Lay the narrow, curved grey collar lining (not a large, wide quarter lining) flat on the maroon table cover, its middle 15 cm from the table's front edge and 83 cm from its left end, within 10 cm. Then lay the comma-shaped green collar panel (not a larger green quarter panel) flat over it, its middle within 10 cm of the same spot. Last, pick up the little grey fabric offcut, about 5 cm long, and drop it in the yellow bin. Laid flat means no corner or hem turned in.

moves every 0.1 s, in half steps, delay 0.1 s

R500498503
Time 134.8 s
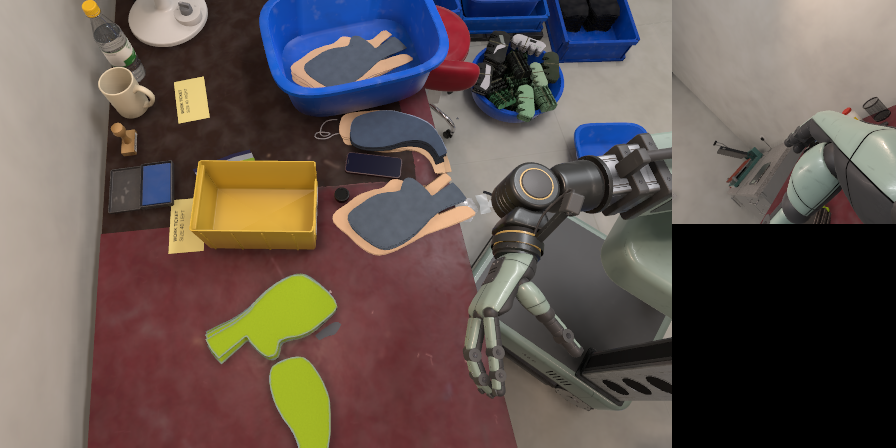C568 R558642262536512408409486462096t515488623i521606624m504606625r487607622e588646324

Rm500498500
Ri498500500m500481499r500489501
Ri496500500m500456485r500458494
Ri495500500m502445462r502437467
Rm502459456r503449447
Ri498500500m502482469r502478457
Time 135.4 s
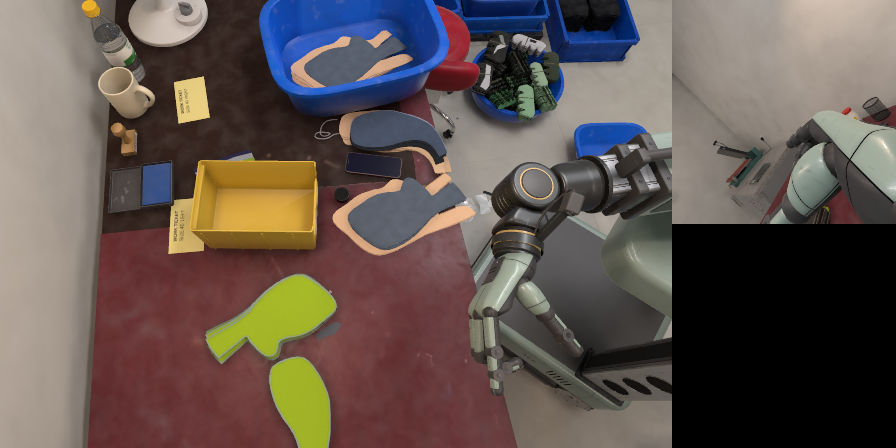C568 R558642262536512408409486462076t515488623i517605624m505553599r488550603e588646324

Rr501496479
Rm500499494r500499493
Ri499500500m500500495r500500495
R489502512500506497500t500503501i500496501
R472508526503514495500t500507501i500493501
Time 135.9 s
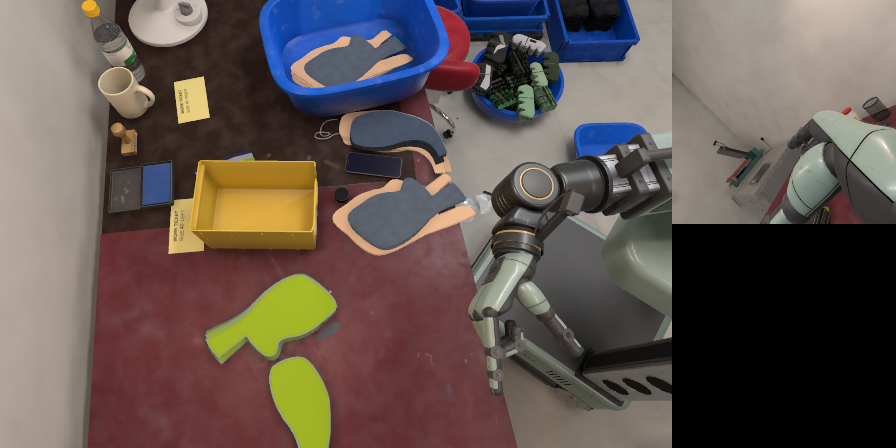C568 R558642262536512408409486462071t515488623i515605624m506544575r490540567e588646324

R450516546505526490500t500510501i500491501
R433522563507534489500t500511500i500490500
R423526574508540488500t500510500i500494500
R421528580510544487500t500505500i500494500
R424528584508544485500t500502500i500498500
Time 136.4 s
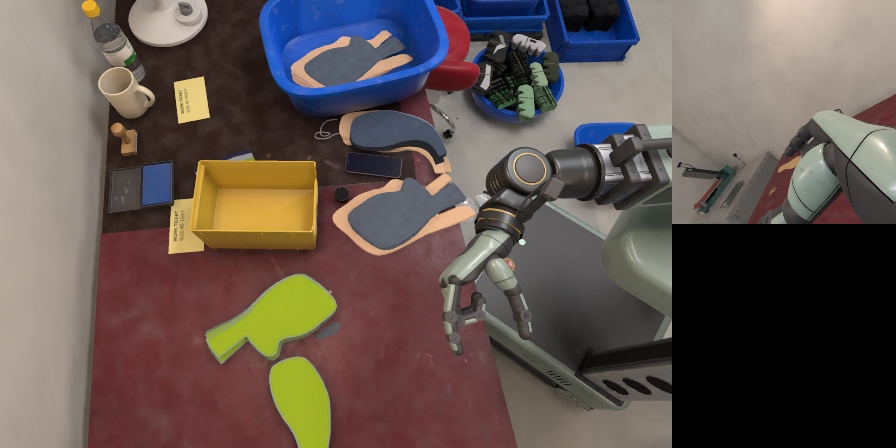C568 R545646272517514403402494482050t515502624i515592625m506544574r490540566e588646329

R428528585508544485500t500510500i500489500m500500499r500500499
R432528587508544485500t500502500i500498500m501500500r501500500
R435526587511544485500m500500501r501500500
R439526589510546484500m500500501r500500501
R445526589511546485500r499500500
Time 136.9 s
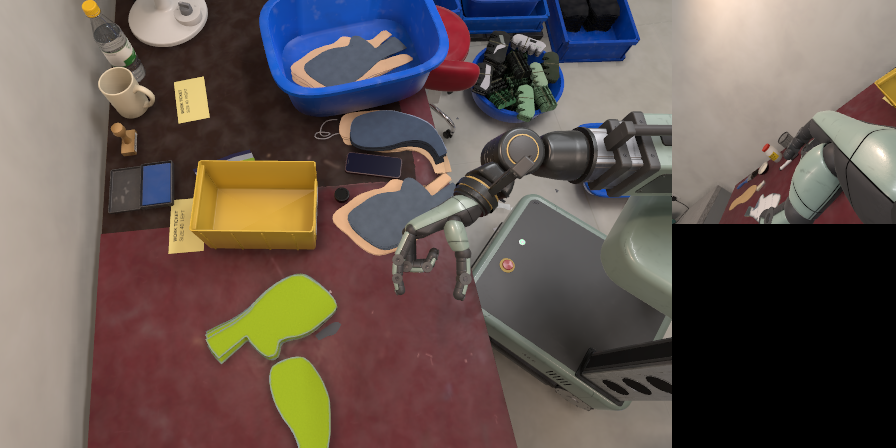C568 R529653290488520403401505513044t515506624i515587625m506544574r491540566e587647337

R451526590508546485500
R456526587510544487500
R461526586508544485500
R465528585511544485500
R471528583510546484500
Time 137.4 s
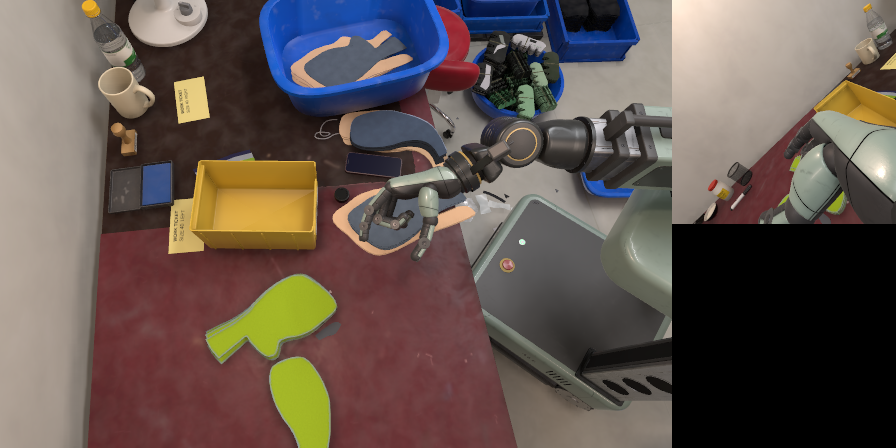C568 R517659309461529413412514545045t515505624i515588625m506544575r490540566e587646341

R477526580511546485500
R483526578508546485500
R487526577510544487500
R491528576510544484500
R493528575510544484500
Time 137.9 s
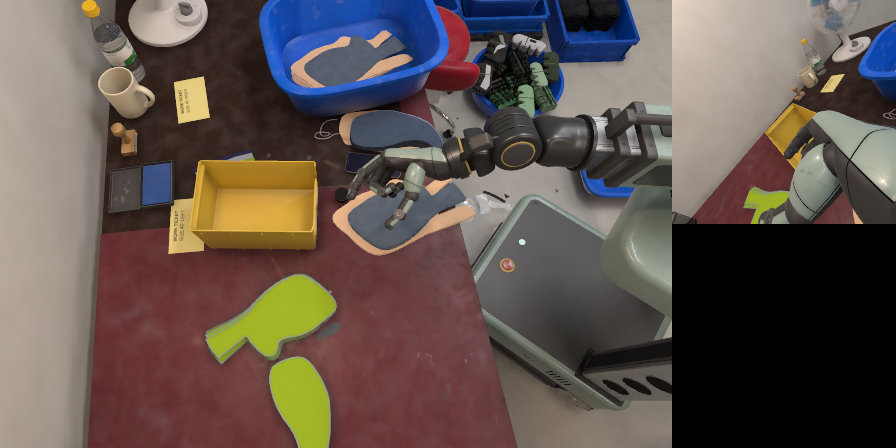C568 R512666326439540432432518571045t515505624i515588625m506544575r490540566e588646341

R497526574510546484500
R501526575511546485500
R507526576511546485500
R513526576510546484500
R517528575508546485500
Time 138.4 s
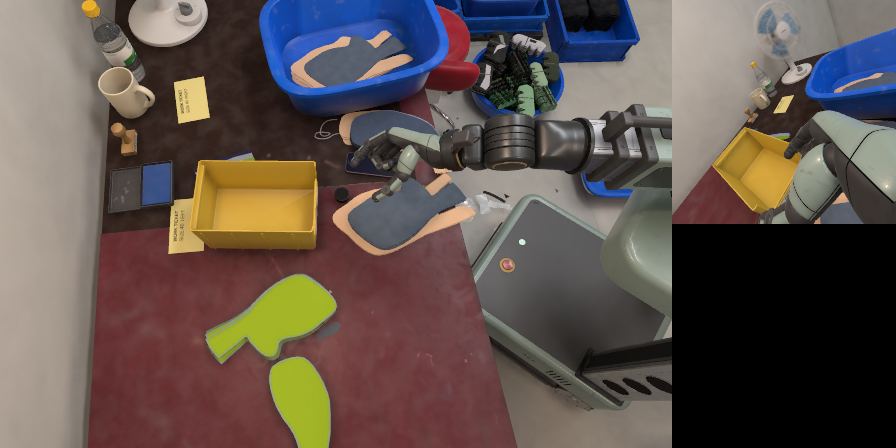C568 R511672343426552457461519590045t515505624i515588625m506544575r490540566e587646340

R521528577508546485500
R525528576510546484500
R529526577510546484500
R535526578510544484500
R539528580511544485500
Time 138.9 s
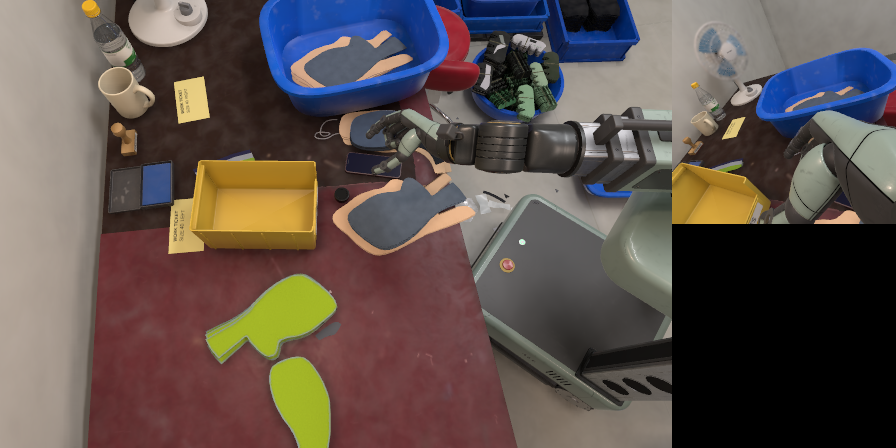C568 R516679360423562486494515599045t515505624i515588625m506544575r490540566e584647340

R543528581510544484500
R545528580510546484500
R549530579510546484500
R551530578510544484500
R550538573508540485500
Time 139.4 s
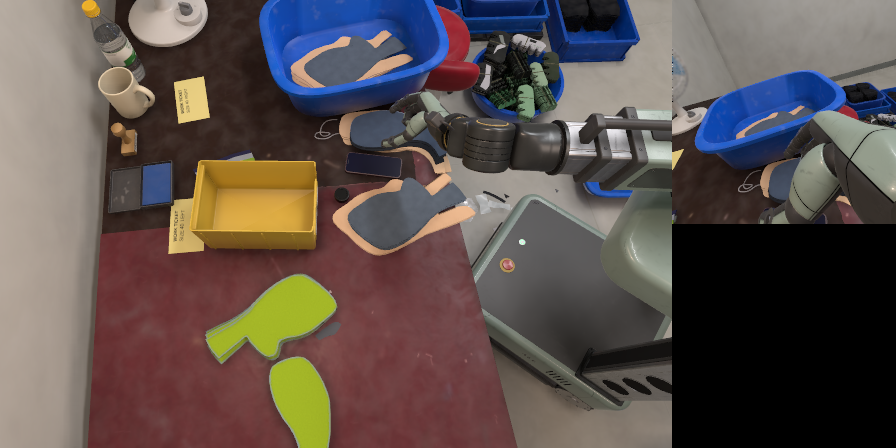C568 R525685378430570514527507596045t515505624i515588625m506544575r490540566e581650342

R547546567508534488500
R538560554505526490500
R531570542503516495500
R520574530
R515568521502504499500
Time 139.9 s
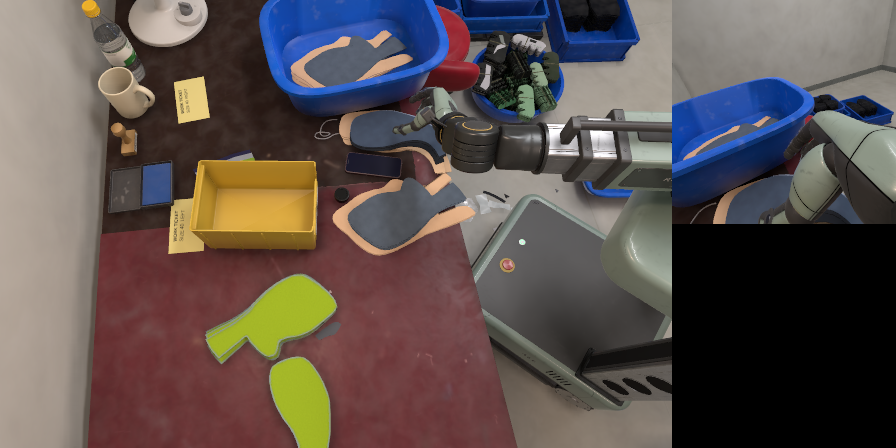C568 R534697391440574530546501589045t515505624i515588625m506544575r490540566e579659347

R509550513
R507528508
hold
hold
hold
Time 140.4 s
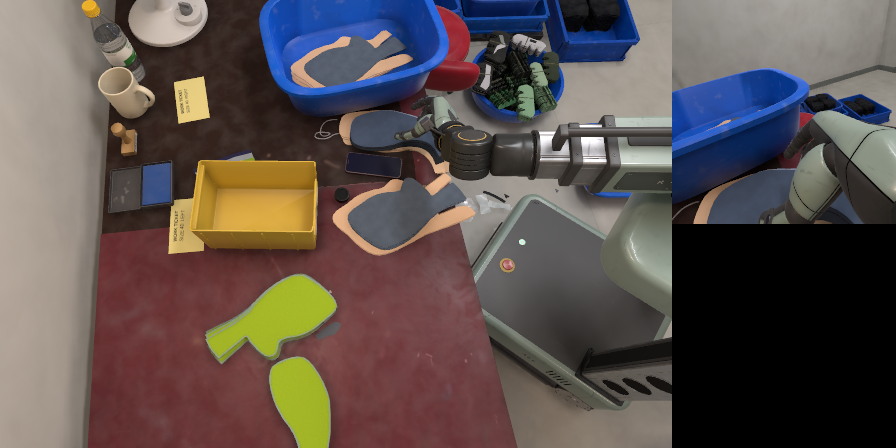C568 R536706393440574532547500588045t515505624i515588625m506544575r490540566e580667349

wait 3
R500498503
hold
hold
R498498501
hold
hold
R483516514t500502500i500498500
R465534527t500504500i500495500
R450550537497500500500t500514500i500486500m500500497r500500498
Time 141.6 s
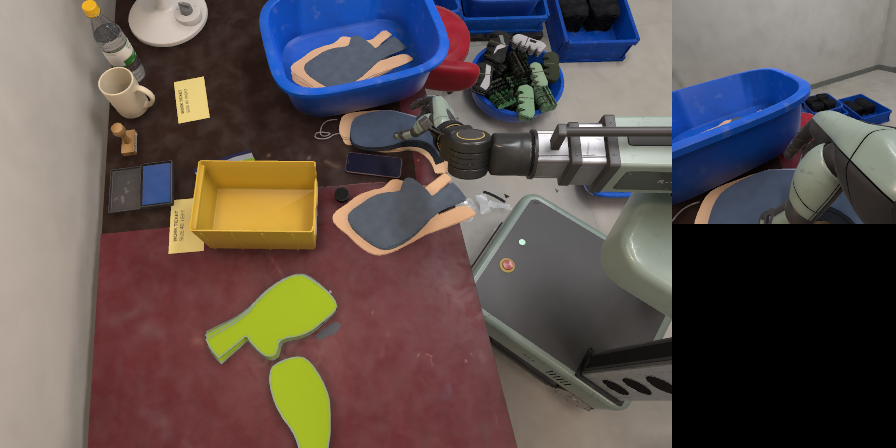C568 R535706394440574532547500588044t515506624i515587625m506544575r490540566e580667349

R448554537t500502500i500499500m500500499r501500500
R457552529
R473548521i500507500m500500502r500500501
R485540510m500500501
R495532504
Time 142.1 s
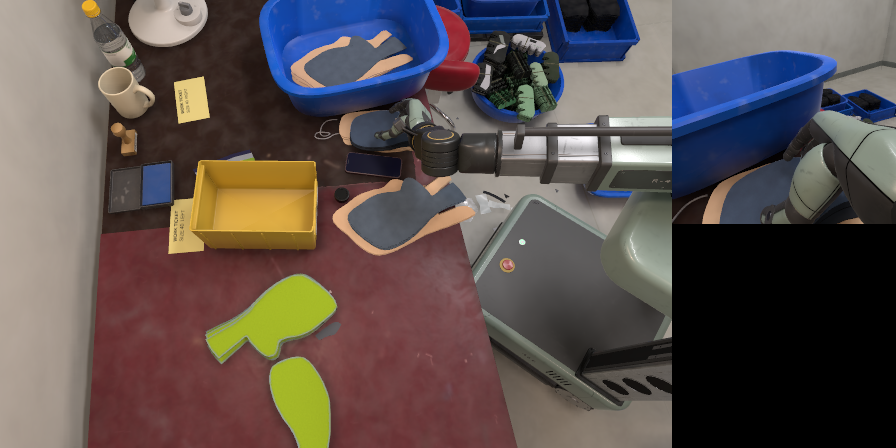C568 R525718400440574531547501588040t515509624i515585625m506544574r490540566e570676355

R498526501
R501520502
R501512502
R501506502
hold
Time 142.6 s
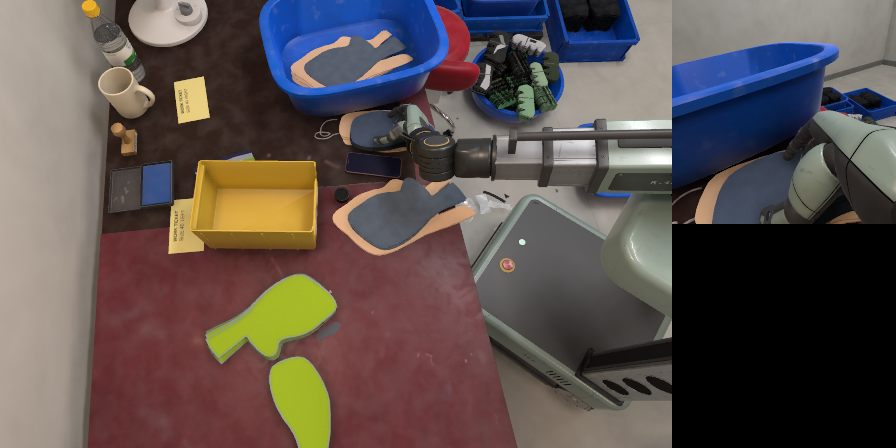C568 R525722400440574531547501588040t516509624i516585625m506544574r490540566e569680355

Rt498499500
Ri499500500
Rt498502500i499498500
Rt498505500i499495500
hold
Ri499495500
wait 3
Ri500495500
hold
Rt499500500
Ri499495500
hold
R498502501
Rt498500500
hold
Rt499501500i500499500
Rt500519498i501482497m500500498r500500499
Rt501536493i503466492m500500497r500500497
Rt503548485i505454483m500500497
Rt502540484i505463483m500500497r500500497
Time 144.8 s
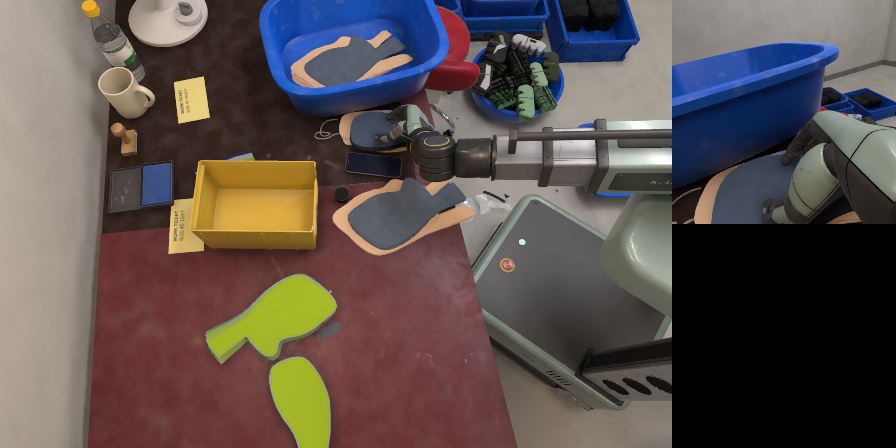C568 R525722400440574531547501588017t517524623i517568624m506544573r490540565e569680355

Rt502526488i503478489m500500497r500500497
Rm500500497
Rt498487505i497515507m500500505r500500504
Rt498490504i497512505
Rt498494504i497507504m500500505
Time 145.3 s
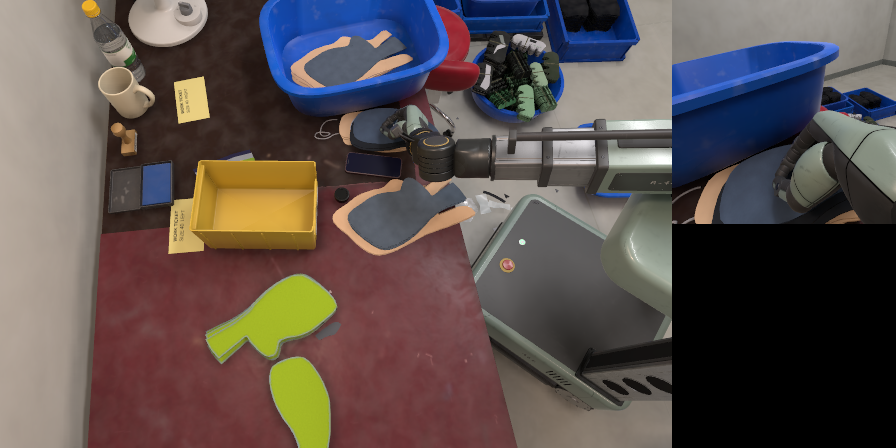C568 R525722400440574531547501588000t517541621i518552621m506543570r490540562e569681355

Rt498500502i499501502
hold
Rt499503501i500498501
Rt499504500i500496500
Rt499505500i501495500
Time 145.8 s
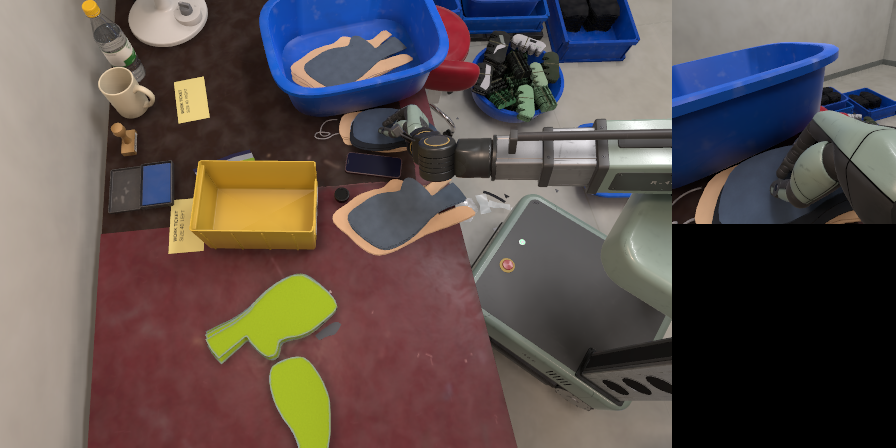C568 R525722400440574531547501588000t516537624i516557625m506543574r490540566e569680355

Rt499507499i501494499
Rt499507499i501494499
Rt498507499i500494498
Rt498501499i500495499
Rt499512495i502489496m500500499
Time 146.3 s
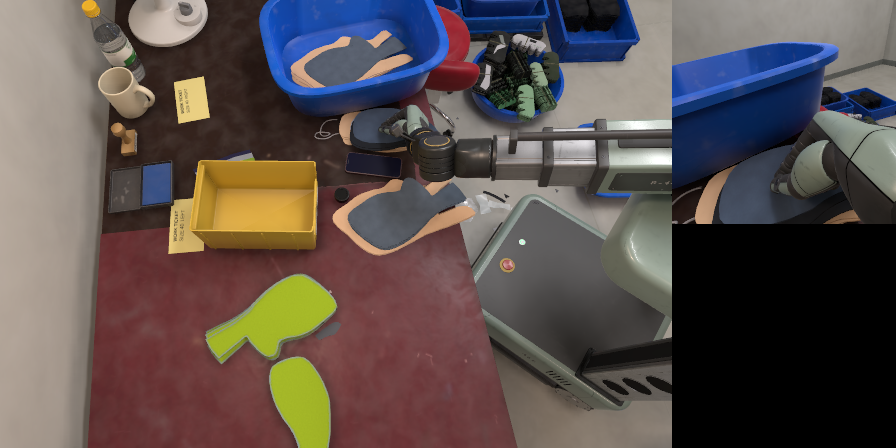C568 R525722400440574531547501588000t517541625i517551626m506543574r490540566e569680355

Rt501529486i505474487m500500497r500500497
Rt504543474i509461473
R500502503t505544472i509459471m500500497
R500490503t503533481i506470481m500500499
R501472502t499501497i501498497m500500501r500500502
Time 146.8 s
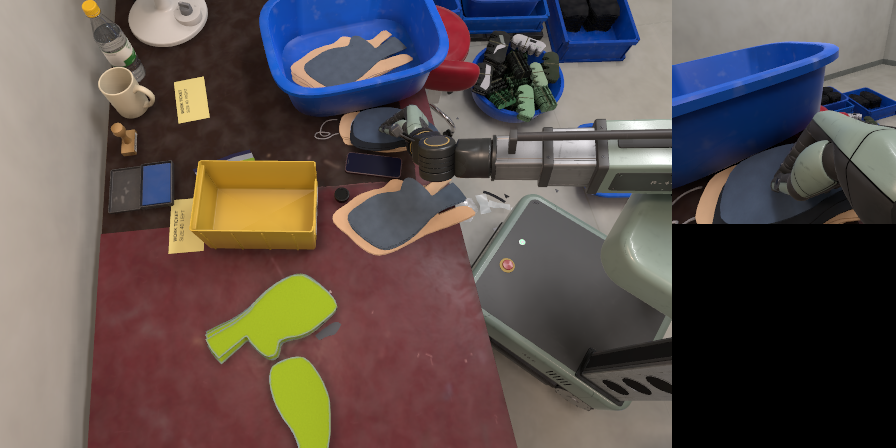C568 R525722400440574531547501588000t517542624i517550625m506544571r490540563e569680355

R509456498t498471501i498526501m500500503r500500503
R518448493t499467501i498530501m500500503
R532444485t499471501i498531501
R544444481
R547448478i500506499
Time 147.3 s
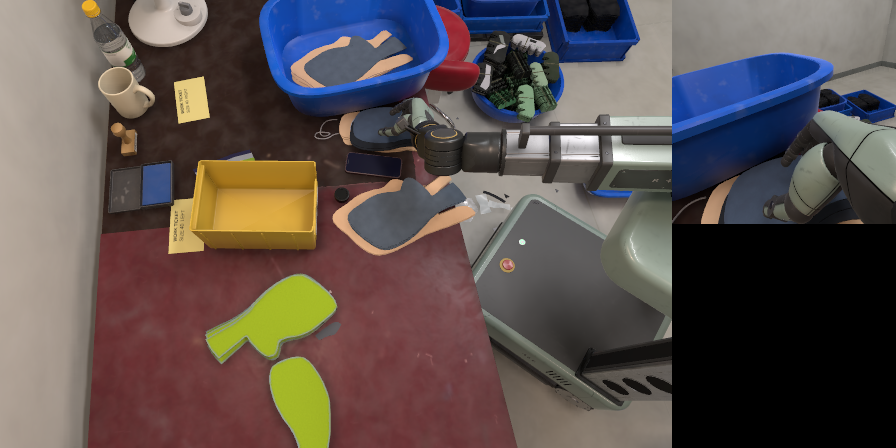C568 R528714399441574531547501588033t515513625i515579626m506543574r490540566e572674354

R543456479
R528470487
hold
hold
hold
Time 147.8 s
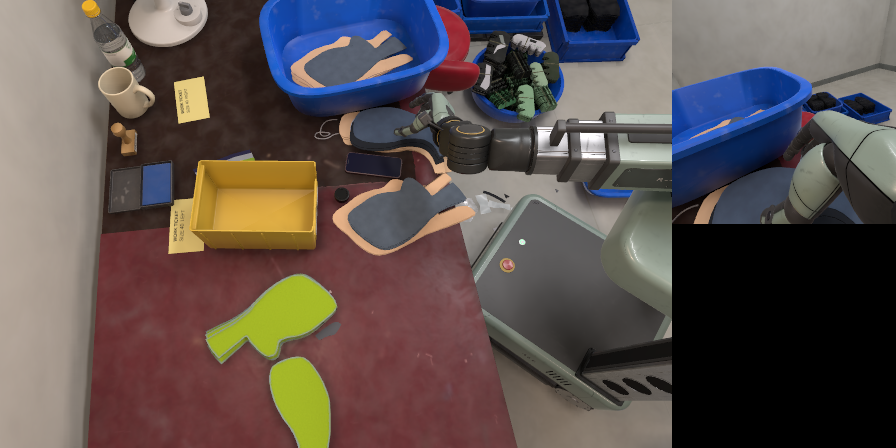C568 R536706395441574531547501588041t515508625i515585625m506543574r490540566e580667351

R483518514500504500500
R468538527500506500500
R456554538500508500500
R457558536502508499500
R468554527
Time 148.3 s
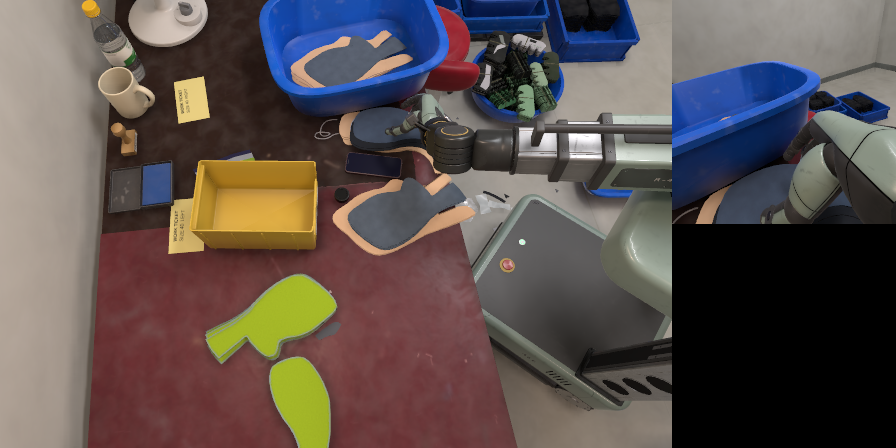C568 R530712399442574533550501587041t515508625i515585625m506543574r490540566e574671353

R480550517500504500500
R492540509
R498532504500502500500
R501524502
R501520502
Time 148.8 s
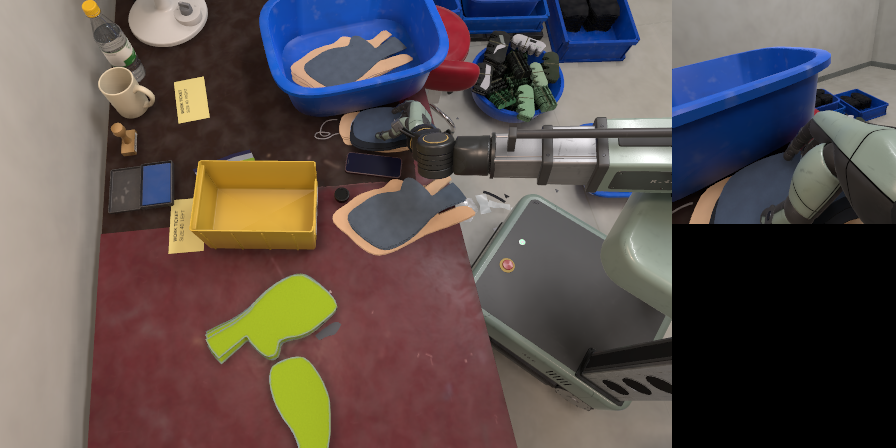C568 R527721402443574535552500586041t515508625i515585625m506543574r490540566e568679356

R501514502
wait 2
Rt496500499i498501500
hold
Rt496502500i498498500
R497506503t497506500i499495500
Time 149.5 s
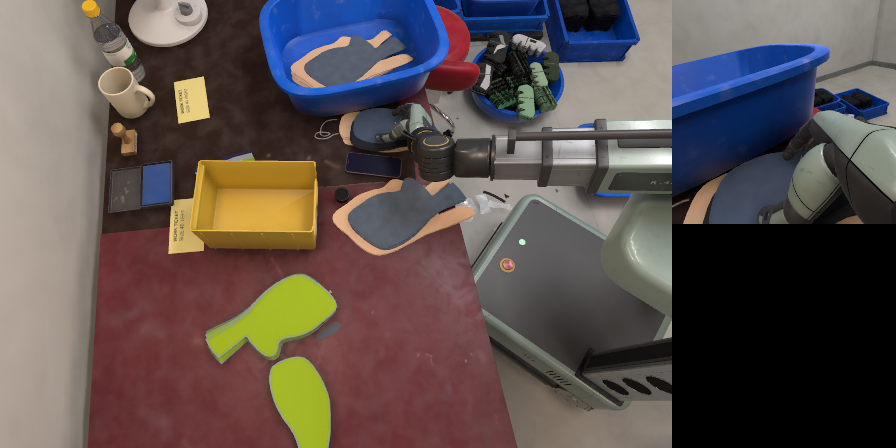C568 R527723402442574535552500586040t518508624i516584625m506543574r490540566e568681356

hold
Ri499495500
hold
R497504503t497501500i499500500
Rt498518499i500483499m500500499r500500499
R497506503t500536493i503465492m500500497r500500497
Rt501548485i504454484
Rt501542483i505459482m500500497r500500497
Rt501528487i503476488m500500497r500500497
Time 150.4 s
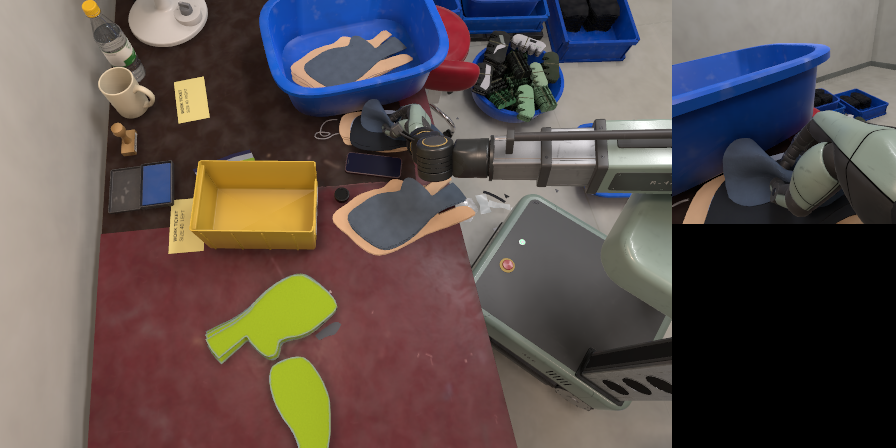C568 R527723402443574535552500585000t519539619i519554619m506544571r490540563e568681356

Ri502476488m500500497
Rt502528486i504475487m500500497r500500497
Rt502529485i505473485m500500497r500501497
Rt502530483i505471483m500500497
R498498501t503531483i506470483m500500497r500501498
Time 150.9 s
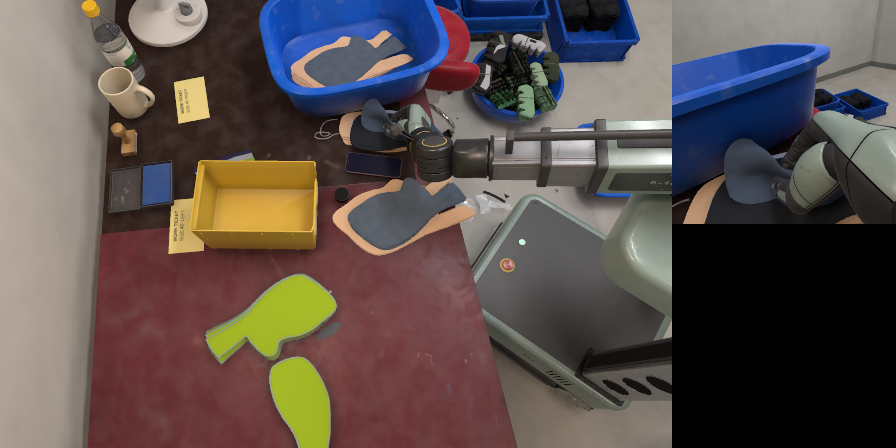C568 R527723402443574535552500585000t518540621i517554622m506544567r490541558e568681356

R496478498t503532482i506469481m500500497r500501498
R491454492t503533482i506469481m500501498
R487432482t503534481i507468480r500501499
R484422472500496500500i507467479m500501499r500501499
R482418460500490500500t503535480
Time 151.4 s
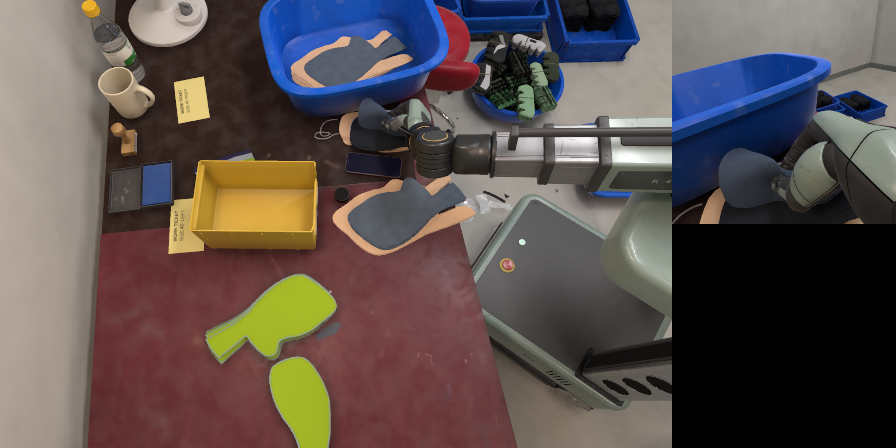C568 R526715400443574535552500585000t517541621i517554623m507545563r490542556e567676355

R480416452500484500500i508466478
R478410437500474500500t504535479
R473406426500466500500t504535479i508465478
R472402418501458502500
R471400417500456503500
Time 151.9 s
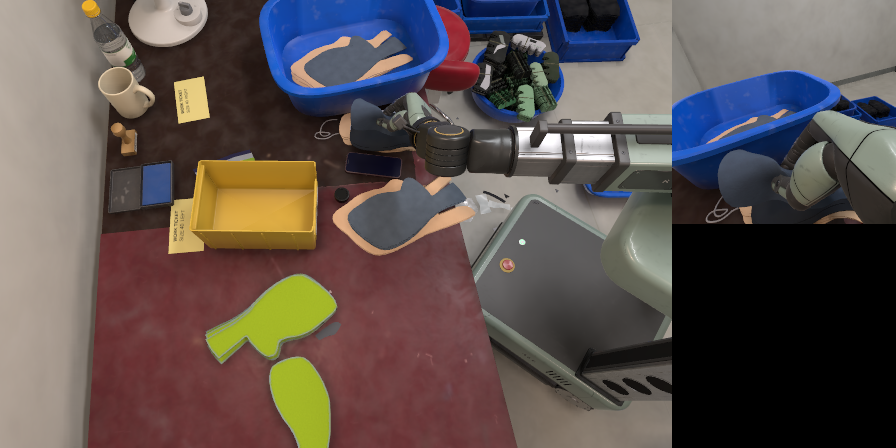C568 R521696387438575525537500593000t517541622i517554623m507545563r490543556e569661347

R472400416500454503500t504536478i508465477
R472400416498454501500
R473404413500454500500
R476408410500454500500
R482426399500454500500
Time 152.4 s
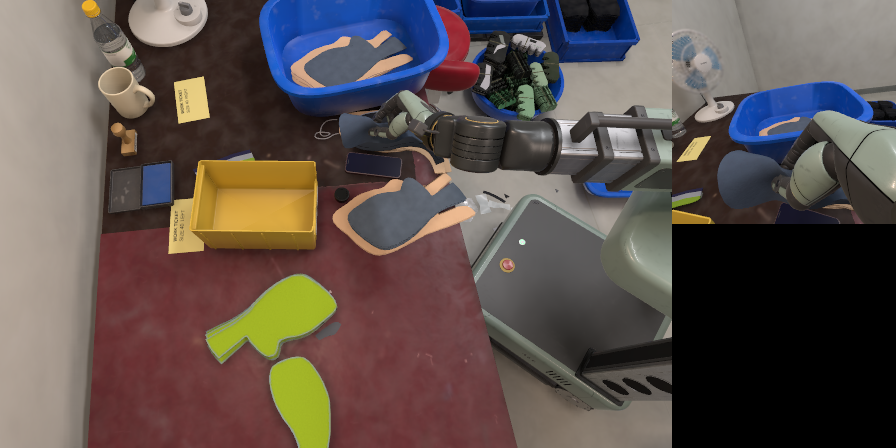C568 R515675367433575503505500600000t517541622i517554623m507545563r490543556e574644339

R490448387498454501500
R498472378498454501500
R504486373498454501500i508464477
R507496370498456501500
R510498370498456501500
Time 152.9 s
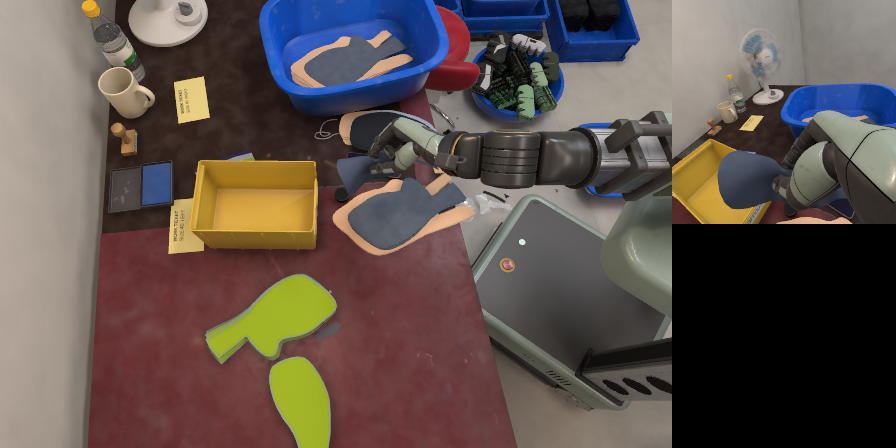C568 R514666341436575481472500596000t517541622i517554624m507545562r490543556e580636329

R510500370498456501500
R514504372500454500500t505536478i508464476
R520518375500454500500
R525536381499452498500
R530560393497454500500
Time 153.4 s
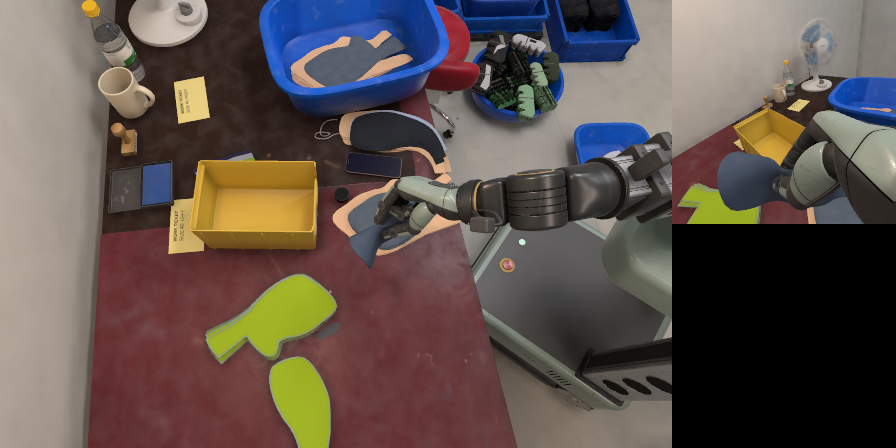C568 R517668313445575462443499582000t516541622i517554624m507545562r490543556e586637318

R532576402497454500500
R530586406497454500500
R527588408499454498500
R527590408499454498500
R531590410499456498500
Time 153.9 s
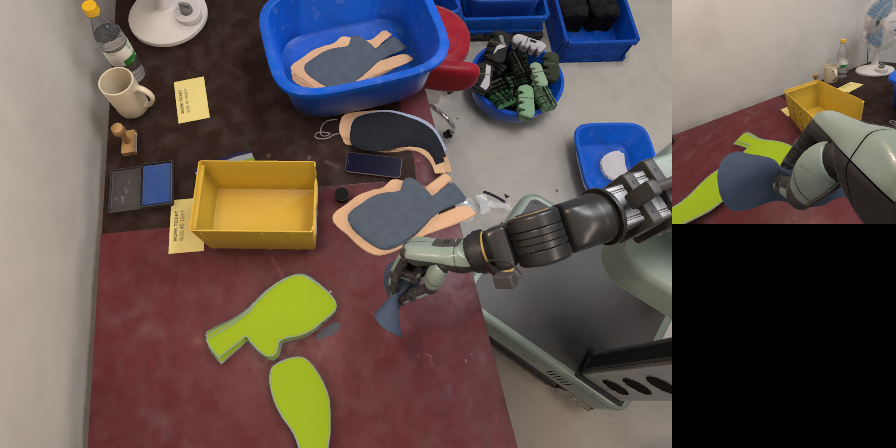C568 R524684290461574446419500558000t516542622i517554624m507545563r490543556e591649313

R534590420499460498500
R538588431499466498500
R535586446500476500500
R534584457500486500500
R531584468
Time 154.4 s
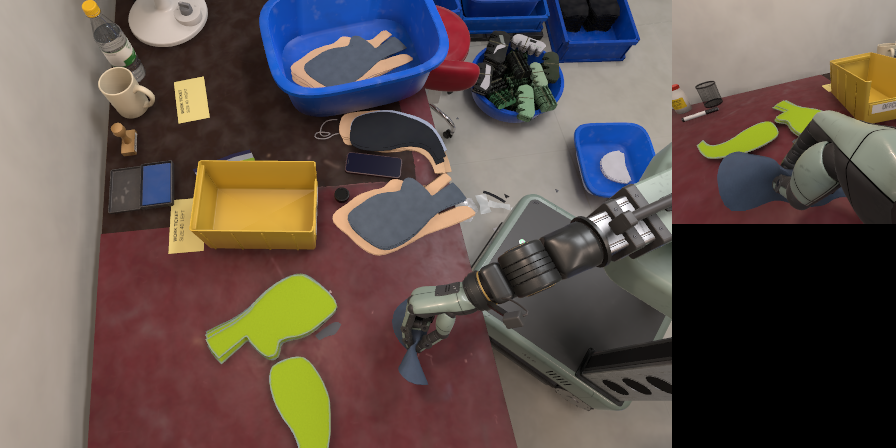C568 R532703274476574438407499536000t516542622i517554624m507545563r490543556e594663308

R529582475
R523574478499498498500
R516564481
R510552484
R507542486
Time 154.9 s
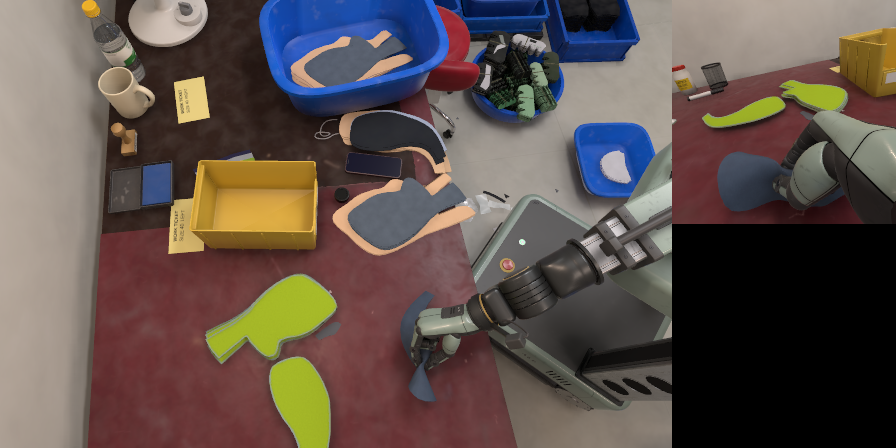C568 R537719268477574437406500534000t516542622i517554624m507545563r490543556e597676304

R503526492
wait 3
Rt505535480i508464477
Rt502520491i504478489m500500502r500499502
Rt499488502i499509501m500499507r500499505
Rt499465503i499532502m500500507r500498509
